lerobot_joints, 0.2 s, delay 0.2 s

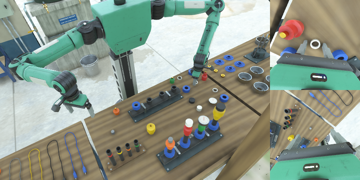R joints 70 79 -62 111 -90 99 -103, 489 -464 321, 0 0 -100, -71 -70 0, 110. L joints 79 66 -123 115 64 -54 89, 414 368 15, 0 0 -100, 52 -86 0, 56. Torso joints 772. Base. Camera 1093 -414 983, -64 26 -72, 48 87 -11
{"right_j1.pos": 70.3, "right_j2.pos": 78.6, "right_j3.pos": -61.6, "right_j4.pos": 111.3, "right_j5.pos": -90.5, "right_j6.pos": 99.4, "right_j7.pos": -102.9, "right_grip.pos": 100, "left_j1.pos": 79.0, "left_j2.pos": 66.4, "left_j3.pos": -122.9, "left_j4.pos": 114.6, "left_j5.pos": 64.4, "left_j6.pos": -53.9, "left_j7.pos": 89.0, "left_grip.pos": 51, "t1.pos": 772.0, "forward.pos": 0.0, "left.pos": 0.0, "turn_left.pos": 0.0}

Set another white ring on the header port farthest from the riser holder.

{"right_j1.pos": 70.3, "right_j2.pos": 78.6, "right_j3.pos": -61.7, "right_j4.pos": 111.3, "right_j5.pos": -90.5, "right_j6.pos": 99.4, "right_j7.pos": -102.8, "right_grip.pos": 100, "left_j1.pos": 79.0, "left_j2.pos": 66.5, "left_j3.pos": -122.8, "left_j4.pos": 114.5, "left_j5.pos": 64.6, "left_j6.pos": -53.7, "left_j7.pos": 88.7, "left_grip.pos": 25, "t1.pos": 772.0, "forward.pos": 0.0, "left.pos": -0.1, "turn_left.pos": 0.0}
